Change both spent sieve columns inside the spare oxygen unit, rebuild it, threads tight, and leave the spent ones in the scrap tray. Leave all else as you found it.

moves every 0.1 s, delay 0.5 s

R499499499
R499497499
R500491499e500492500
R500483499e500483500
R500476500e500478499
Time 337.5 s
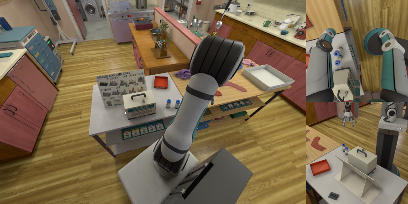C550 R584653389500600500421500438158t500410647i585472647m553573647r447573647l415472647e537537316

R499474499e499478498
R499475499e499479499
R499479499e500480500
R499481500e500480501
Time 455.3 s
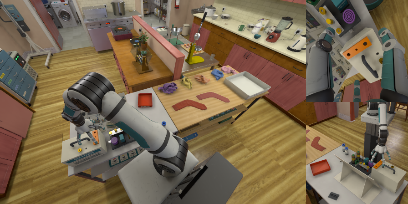C550 R387693340500600500408500460158t500410646i585472647m553573647r447572647l414472647e456560311

R535502519500496500500t500504500i490503500m494491500r506492500l510504500
R536503519500496500500t500505500i489504500m494491500r506492500l510504500
R536503519500496500500t500506500i489504500m493491500r506491500l511504500
R536503519500496500500t500507500i489504500m493491500r506491500l511503500
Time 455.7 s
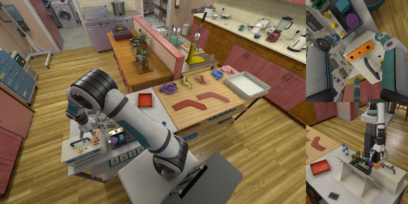C550 R393692343500600500409500460138t500424647i574476647m546563647r454563647l426476647e458558312

R536503519500496500500t500508500i489503500m493491500r506491500l511503500
R536504519500496500500t500508500i489503500m493491500r507491500l511503500
R536504520501496499500t500509500i489503500m493491500r507491500l511504500
R536504520501496499500t500508500i489504500m493491500r507491500l511504500
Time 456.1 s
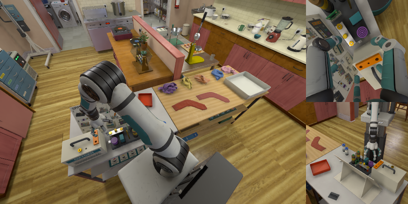C550 R407693351500600500411500454117t500431647i561480647m538552647r462553647l438480647e464554316

R535505519500496500500t500509500i489504500m493490500r507491500l511504500
R536506518500497500500t500510500i489504500m493490500r507491500l511504500
R535506519500497500500t500511500i489504500m493490500r507490500l511503500
R535506519500496500500t500511500i489504500m493491500r507490500l511503500
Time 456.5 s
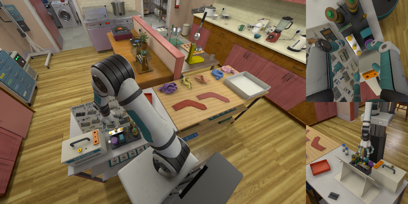C550 R422695360500600499414499449092t500441647i548484647m530542647r469542647l452484647e471552321

R532506517501496500500t500511500i489504500m493491500r507490500l511504500
R528506514t500511499i494502499m496495499r507491499
R521506510500499499500t500511500i494502499m496494499r504494499l506502499
R513505507500499499500t500511500i495501499r503496499l505501499
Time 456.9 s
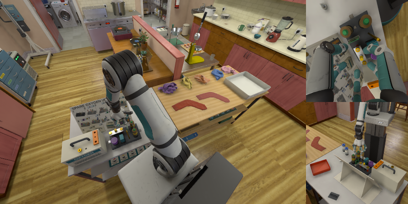C550 R438698368500600500417500444066t500453647i535489647m522530647r477531647l465489647e477551326

R506503504t500510500i496501500
Rt500503499i494502498m497495498r504494498l507502498
Rt500501500i499500500m500499500r500499500l501500500
Rt500501500
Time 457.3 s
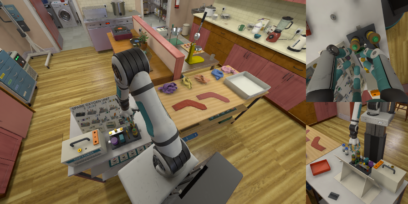C550 R450701375500600500420500441040t500467646i524492647m515521647r486520647l476493647e482551332

Rt500506498i494502497m496495497r504495497l506502497
Rt500501500i501500501m500501501r499501501l498500501
Rt500501500i499500500m499499500r501500500l501500500
Rt500499501i504499502m502503502r498504502l496499502
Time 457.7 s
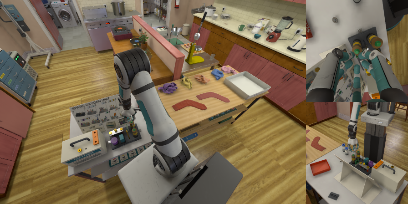C550 R452703377500600500420500440026t500476646i518494646m512516646r489515646l482494646e483553334

hold
hold
hold
hold
hold
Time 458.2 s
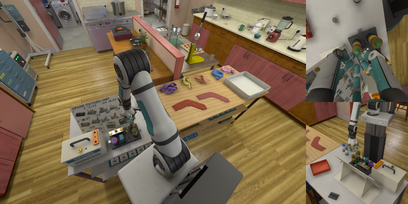C550 R452702377501600500420500440023t500479646i518494646m511515646r489515646l482494646e483553334

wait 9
R502505500
R502512500
R502520500
R501524500
R501520499
R501513499t500501500i498500500m499498500r501498500l502501500
R502508499t500504500i495501500m497496500r503496500l505502500
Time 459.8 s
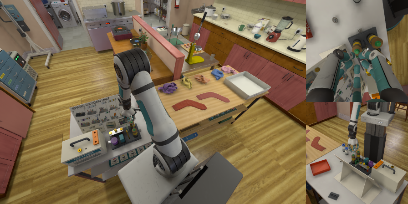C550 R452703377501600500420500440026t500479646i520494647m512517647r488517647l480494647e482553334

R502505500t500504500m497496500r503496500
Rt500504500i495502500m497495500r503495500l505502500
Rt500504500i495502500m497495500r503495500l506502500
Rt500504501i495502500m497495500r503495500l506501500
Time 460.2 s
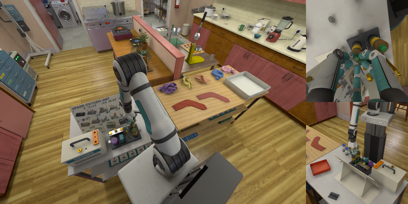C550 R453713377501600500420500440026t500479646i520494647m512517647r488517647l480494647e479559339

Rt500504500i494502499m499499499r500500499l506502499
Rt500505500i499501499l501500499
Rt500506500
R501497499t500501499i497501499m498498499r502498499l504501498
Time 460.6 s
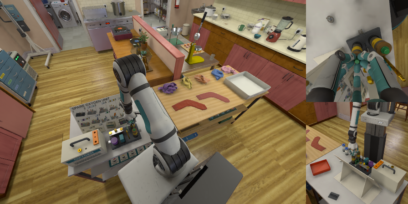C550 R453716377501600500420500440017t500483646i515495647m509513647r491513647l485495647e478561340

R501494499t500505496i489503495m493490495r507490495l513504494
R501492499t500511492i482505489m488484489r511484489l520506488
R501490500t500511493i483505489l519506488
R501489500t500507496i488504493m494491493r506491494l513504492
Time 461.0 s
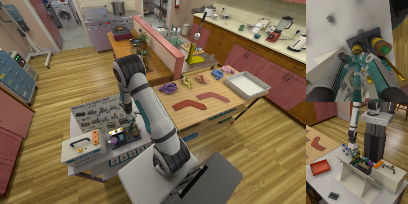C550 R453715377501600500420500440012t500487647i512496648m509511647r491512647l488496648e478561340

R501490500t500499501i500500501m501500501r499501501l501500500
R501494500t500502501i497501501m498497501r501499501l504501502
Rt500504500i495502502r502497501l506502502
Rt500506499i493502501m496494501
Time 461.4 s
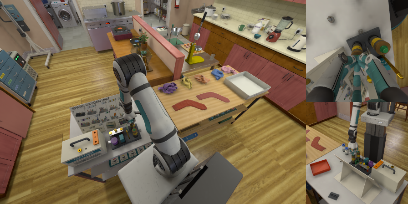C550 R453714377501600500420500440004t500490646i509497646m506508646r494509645l491497646e479560339

Rt500507499i493502500m495493501r504494501
Rt500502498i495501498m497495499l504501497
Rt500498497i505498497m501501495r499500497l497498496
Rt500495498i507498496m505507498r497504496l494498496
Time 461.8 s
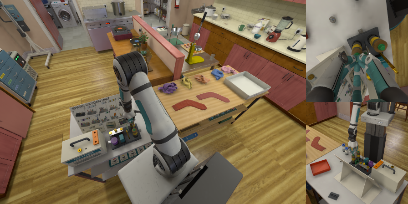C550 R453710377501600500420500440008t500489647i510497648m507510648r493510647l490497648e480557338

Rt500493498i510497495m505507496r495507496l491498496
Rt500493499i509497497m505506498r495507498l491498498
Rt500495500r496505500
hold
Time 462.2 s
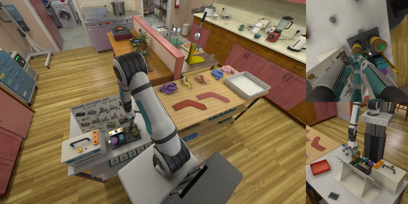C550 R453710377501600500420500440006t500489649i510497652m506509652r493509651l491497651e480557338

hold
hold
hold
R501501500
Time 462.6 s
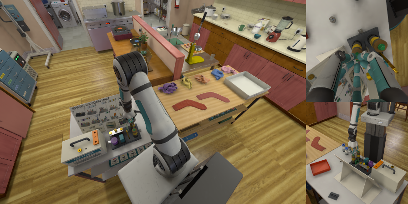C550 R453710377501600500420500440020t500481646i517494646m510515647r490514646l484495646e480557338

R501505500
R501508499
R501509499
R502509500
R502507500
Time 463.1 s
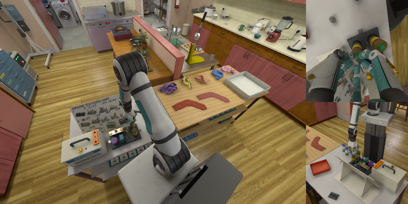C550 R453710377501600500420500440026t500479647i520493646m512517646r488517646l480494646e480557338

R501504499
R501502499
hold
hold
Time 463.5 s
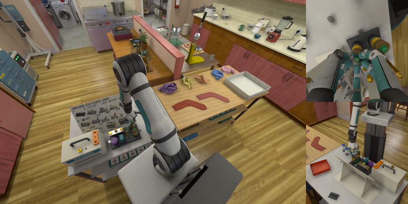C550 R453714377501600500420500440026t500479647i520493646m512517646r488517646l480494646e479560339

Rt500502500i499501500m499499500r501499500l501500500
Rt500506500i496502500m497496500r503497500l504501500
Rr503496500
Rt500506500i495501500m497496500r503496500l504501500
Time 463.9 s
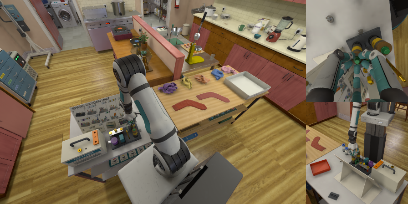C550 R453716377501600500420500440026t500479647i520493646m512517646r488517646l480494646e478561340

Rt500506500i495501500m497496500r503496500l504501500
Rt500506500i495501500m497496500r503496500l504501500
Rt500506500i495502500m497496500r500499500l504502500
Rt500501499i495502500m500500499l505502500
Ri494502499r500500499l505502500
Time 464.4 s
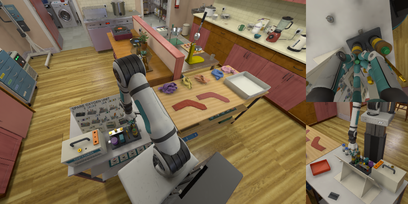C550 R453716377501600500420500440017t500484647i517495647m510513647r490514647l483494646e478561341

Rt500508496i493502496m494492495r505493496l506502496
Rt500517491i482506487m487481488r513483488l517505488
Rt500524485i472509477m481474478r519475478l527508478
Rt500525482i470510474m480472474r520473475l530509475
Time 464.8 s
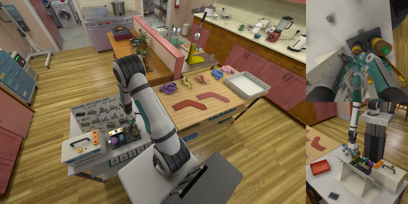C550 R453716377501600500420500440011t500489648i512496648m508511648r491512648l487496647e478561340

Rt500522485i473509479m482475478r518476479l527508479
Rt500518489i478507484m485479483r515480484l522507484
hold
hold
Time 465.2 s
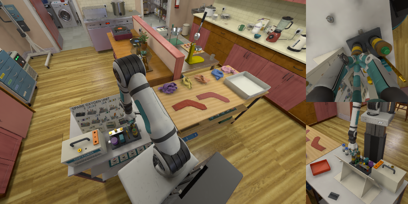C550 R453716377501600500420500440008t500490647i510497647m508510647r492511647l488496646e478561340

R501497500
R501494500
R501492500t500519488i477508483m484478482r516479483l523507483
R501491499t500521486i474509480m482476479r518477480l526508480
R501491499t500523485i472509477m480474476r519475477l528509477
R501491500t500518489i479507484m484479483r515480484l522507484
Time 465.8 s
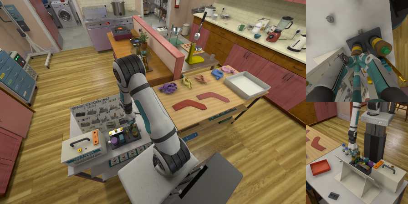C550 R453716377501600500420500440008t500491647i510497647m507510647r492511647l488497646e478561341

hold
R502498500
hold
hold
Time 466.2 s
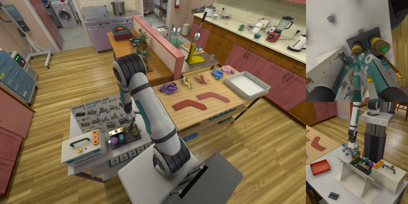C550 R453713377500600500420500440008t500491647i510497647m508510647r492511647l488497646e479560339

R502494499
R506488499
R517484500
R530484500
R541487501
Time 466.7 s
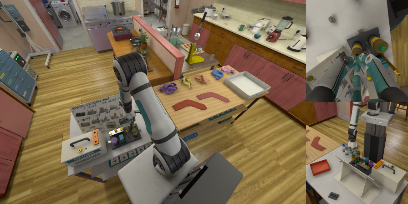C550 R453711377501600500420500440008t500491647i510497646m508510647r492511647l488497646e480558338

R547492501
R549497501
R549501501t500520488i476509482m482477480r518478481l525508481
R549504501500501500500t500518488i478508483m483479481r517479482l524507482
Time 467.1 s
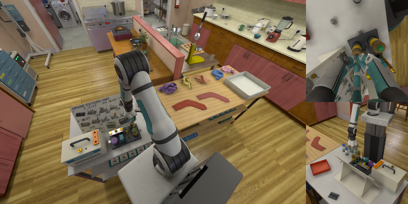C550 R456707377501600500420500440008t500491647i510497646m508510647r492511647l488497646e483555337

R548506500t500520488i476509482m482477480r518478481l525508481
R544507500t500518488i478508483m483478481r517479482l524507482
R538508500t500519488i476509482m482477480r518478481l525508481
R526507500t500522486i474509479m481475477r519476478l528508478
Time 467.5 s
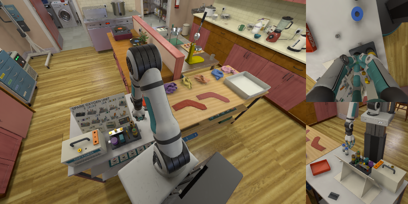C550 R475704377500600500420500440008t500491647i510497646m508510647r492511647l488497646e494550336

R514506500t500517489i479508485m484479483r516480483l523507483
R506503499
R503501499
hold
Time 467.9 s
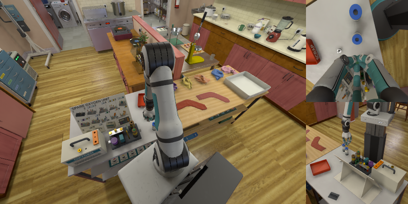C550 R495706378499600500420499441008t500491647i510497646m508511647r492511647l488497646e504550340

hold
hold
hold
hold
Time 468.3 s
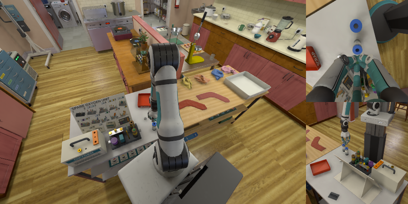C550 R503709378500600500420500441008t500491647i510497646m508511647r492511647l488497646e508551342

R500500499
hold
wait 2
R500505498t500516490i480508486m484481484r516481484l522507484
R500513497t500515491i481507487m484482485l521506485
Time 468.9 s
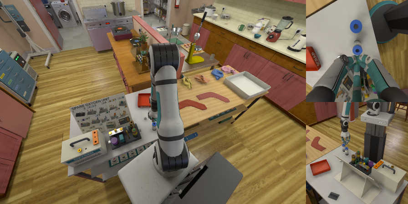C550 R503709378500600500420500441008t500491647i510497646m508511647r492511647l488497646e508551343

R501521498i482507487r515482485
R501526499m485482485l520506485
R501522499r515483486l520506486
R500514499t499514492i483507488
R500510499m485482486
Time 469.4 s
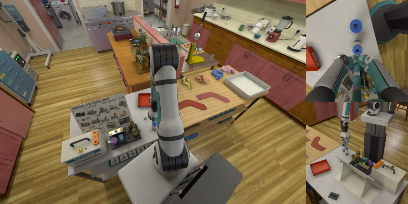C550 R503710378500600500420500441008t500491647i510497647m508511647r492511647l488497646e508552344

R501509499
R501509499t499515491i482507487m485482485r515482485l521506485
R501510499t499517490i479508485m483480483r516480483l523507483
R501511499t500521486i475508481m483477480r516478481l524507482
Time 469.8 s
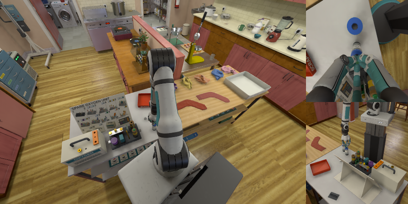C550 R503721377500600500420500441008t500491647i510497647m508511647r492511647l488497646e507560350

R501512499i474508480m483476479r516477480l525508481
Rm483476480
Rr517477481l525508481
R501507499
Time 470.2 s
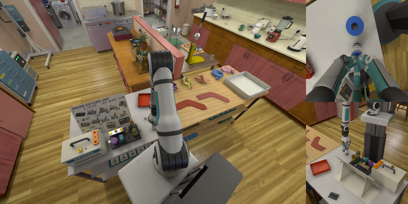C550 R503724378500600500420500441008t500491647i510497647m508511647r492511647l489497646e507563353

R501502499
R501501499
hold
hold
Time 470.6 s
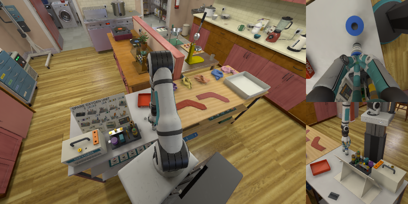C550 R502724378500600500420500441008t500490647i510497646m507510647r492511646l488496646e506563354

R500500498t500516490i480506486m487481486r513482486l519506487
R500500498500501500500t500506497i493502496m495493496r505494496l507502496
Rt500499500i501500500m500501500r500501500l499500500
hold
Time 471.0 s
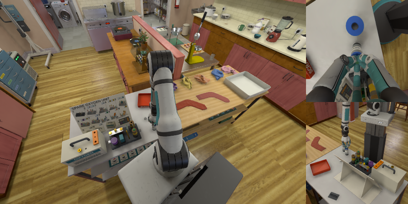C550 R503724378500600500419500441008t500491647i510497646m507510647r492511647l488497646e507563353

Rt500499500m500500499r500501500l499500500
Ri500500499m500500499
Rt500497499i502499499m502502499r499502499l497499499
Rt500491499i507498499m504505499r496505499l493497499
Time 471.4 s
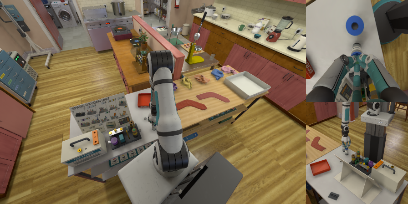C550 R502724378500600500419500441009t500490647i510497647m508510647r492511647l488497646e507563353

R501499499t500488499i509497500m506508500r494509499l491496500
Rt500490500i509497501r494508500l491497501
Rt500495500r497504501l495498501
R501498499t500499500m501501500r500500501l499499500
R501492499r501498500l501500500
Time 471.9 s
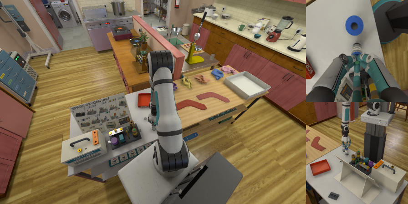C550 R503724378500600500419500442013t500488647i512496646m509512647r490513647l486496646e507563353

R499484499t500498500i502499500m501501500r500500499l499500500
R491474499501501500500t500495500i505498500m503504500r498503500l495499500
R480466499501502500500t500492500i508497500m505507500r495507500l492497500
R467465498500503500500t500492500i508497500l492497500
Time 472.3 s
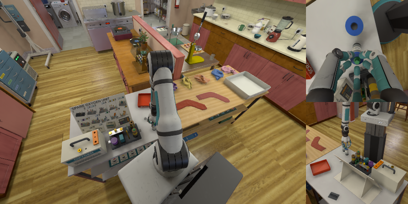C550 R503724377500600500419500441034t500476647i522493647m514520647r485521646l477493647e507563353

R456470499499504500500t500495500m503504500
R450476499499504500500i503499500
R448481499500504500500r499501500l499500500
R448487498500504501500
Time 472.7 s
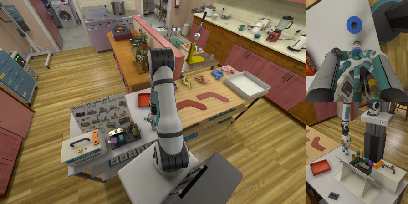C550 R501717377500600501419500442036t500474647i524492647m515521647r485521646l476492646e506557348

R447494498500504501500
R448505499500504501500
R453517499499504501500
R472530499
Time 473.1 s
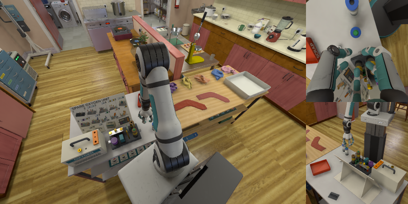C550 R483704377501600500416501447051t500466647i532489647m520527646r481527646l468489646e498549337

R492538500500501501500
R502535500
R504526500t500502500i498501500m499499500r501499500l501500500
R503516499t500505500i495502500m497496500r503496500l504501500
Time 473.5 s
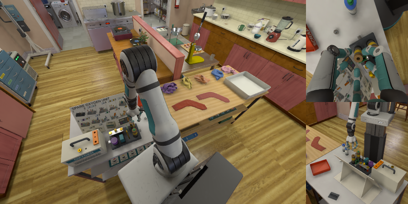C550 R460702377501600501412501452052t500466647i532489647m520527646r480527646l468489646e486551334

R501509499t500505500i495502500
R501503500t500505500i495502500m497496500r503496500l504502500
Rt500505500i495502500m497496500r503496500l505502500
Rt500505500i495502500m497496500r503496500
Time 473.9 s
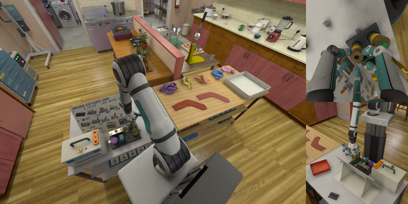C550 R452716377500600500411500454052t500466647i532489647m520527646r480527646l468490646e478562341

Rt500505500i494502500m497496500r503496500l505501500
Rt500500499i499500500m500500499r500500499l502501500
R501500500t500508496i489503494m494491495r507491495l510503495
Rt500515492i480506488m488483489r513483489l519506489
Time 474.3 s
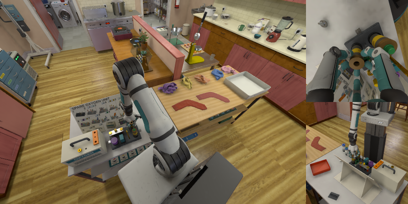C550 R452722377500600500411500454042t500471647i527491647m517523647r483524647l471491647e476566343

Rt500520489i473509483m483477484r517477484l526508484
Rt500519490
Rl524508486
Rm485478485
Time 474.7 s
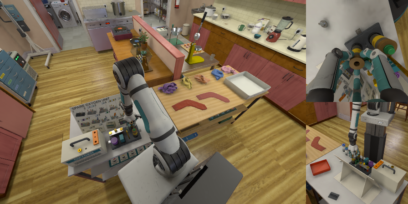C550 R452721377500600500411500454037t500474647i524492648m516522647r484522647l474492647e476565343

R502498500
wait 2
R501494500
R501489500
R501483500
R501478502
R503474511
R506478522
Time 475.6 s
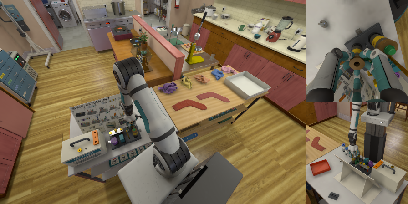C550 R453722377500600500411500454033t500476646i523493646m515520646r485520646l476493646e477566343

R509481536500501500500
R511481546
R512483551
R512487552
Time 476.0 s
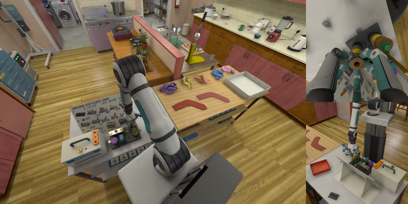C550 R453716377500600500411500454033t500476646i523493646m515520646r485520646l476493646e479561340

R512492553
R512496553
R512501553
R512505553
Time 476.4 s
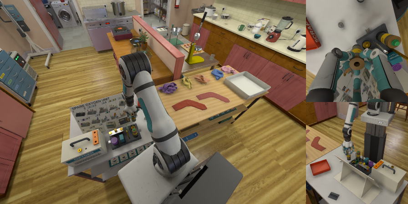C550 R456707392500600500411500455033t500476646i523493646m515520646r485520646l476493646e484559343

R511511552501501500500
R511515551
R510519547
R509520540
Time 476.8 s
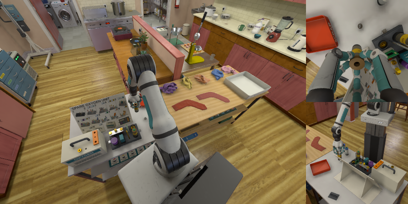C550 R460704415500600500411500455033t500476646i523493646m515520646r485520646l476493646e489567351

R506516526
R503510514
R501504506
R500501502
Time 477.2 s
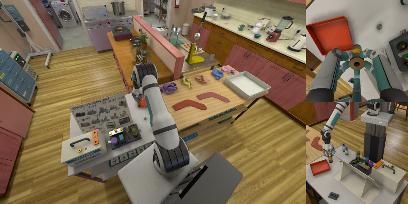C550 R465708438500600499410500455033t500476646i523493646m515520646r485520646l476493646e491584362

R500500500
hold
hold
Ri474510484m486477485l524507487
